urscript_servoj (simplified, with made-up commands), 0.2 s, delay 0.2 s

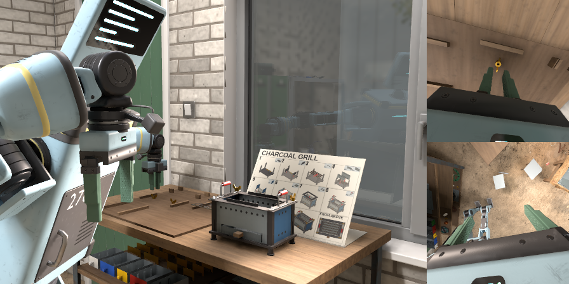R joints 147 75 -94 128 -64 107 -124, 330 -341 305, 1 0 -100, 0 -100 0, 110. L joints 119 123 -104 54 91 -82 -100, -20 839 64, 0 -1 -100, 52 85 -1, 22. Torso joints 447. Base. Camera 631 -975 482, -20 97 -11, 98 21 0
right: servoj([2.5729, 1.3090, -1.6489, 2.2271, -1.1202, 1.8739, -2.1610])
right: rq_move(0)
left: servoj([2.0803, 2.1486, -1.8069, 0.9503, 1.5894, -1.4324, -1.7411])
left: rq_move(204)
set_torso([0.447])
set_base([0.000, 0.000, 0.0000])

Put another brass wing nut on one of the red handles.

left: servoj([2.1694, 2.1312, -1.9343, 0.8853, 1.5936, -1.3669, -1.7645])
set_base([0.000, 0.000, 0.0002])
